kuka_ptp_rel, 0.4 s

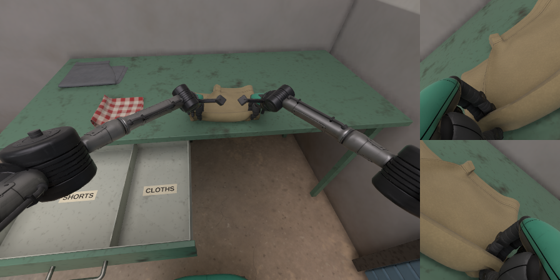R joints 62 33 -63 67 36 -45 40, 692 -206 824, 15 4 -99, 99 1 15, 5, tips 14 39 124, 20 59 126, 4 58 126, -12 52 122, -28 52 109. L joints 73 9 -80 51 34 -45 54, 696 6 824, 14 -6 -99, -99 9 -14, 5, tips 17 -38 123, 22 -59 126, 5 -57 125, -13 -51 122, -28 -53 110. Torso joints 260. Base. Head -3 42. Camera 127 -4 1312, 67 -4 -74, -5 -100 1

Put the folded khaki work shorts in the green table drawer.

R: PTP_REL {A1 2.03, A2 1.56, A3 1.14, A4 3.52, A5 1.68, A6 -4.04, A7 -0.74}
R: GRIP(0.0)
L: PTP_REL {A1 3.36, A2 2.16, A3 -0.91, A4 4.51, A5 2.84, A6 -3.48, A7 0.30}
L: GRIP(0.5)
L: SET_little({little_x 0.9, little_y 1.0, little_z 0.0})
